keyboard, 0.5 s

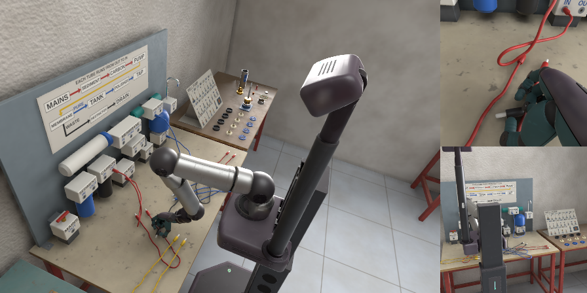R -127 1150 772, -34 86 -37, -73 0 69, 16, tips 17 25 106, 17 69 107, 6 43 74, -10 40 66, -21 39 59. Base. Camera 1161, 9 62 78, 99 -14 0

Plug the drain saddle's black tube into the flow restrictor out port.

> f6
